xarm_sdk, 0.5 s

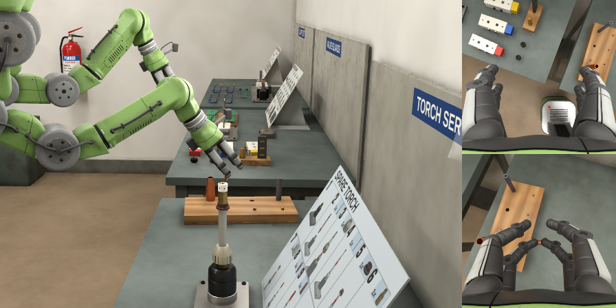R 600 -147 956, 59 2 -81, 2 -100 0, 23, tips 18 -20 147, 18 19 147, -18 11 146, -18 -10 146. L 535 274 1095, 46 0 -89, 0 -100 0, 126, tips 18 74 147, 18 -74 147, -18 -74 147, -18 74 147. Base. Camera 177 -1447 1363, 30 92 -26, 95 -31 1
right.set_servo_cartesian([600.3, -147.5, 955.9, -179.8, -36.2, 1.2])
right.set_gripper_position(154)
right.move_thumb(18.4, -19.5, 146.5)
right.move_index(18.4, 19.4, 146.9)
right.move_middle(-18.4, 10.6, 146.3)
right.move_ring(-18.4, -9.9, 146.2)
left.set_servo_cartesian([534.8, 274.3, 1095.3, -180.0, -27.4, -0.3])
left.set_gripper_position(850)
left.move_thumb(18.4, 74.0, 146.6)
left.move_index(18.4, -74.0, 146.6)
left.move_middle(-18.4, -74.1, 146.6)
left.move_ring(-18.4, 74.0, 146.6)
base.move(0.0, 0.0, 0.0)

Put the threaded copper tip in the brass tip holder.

right.set_servo_cartesian([561.3, -265.8, 1027.2, -180.4, -35.6, -2.4])
right.move_thumb(18.4, -19.1, 146.8)
right.move_index(18.4, 19.7, 147.0)
right.move_middle(-18.4, -1.9, 141.4)
right.move_ring(-18.4, 3.3, 140.7)
left.set_servo_cartesian([535.1, 274.2, 1095.3, -179.9, -27.4, -0.3])
left.move_index(18.4, -74.1, 146.5)
left.move_ring(-18.4, 74.1, 146.5)
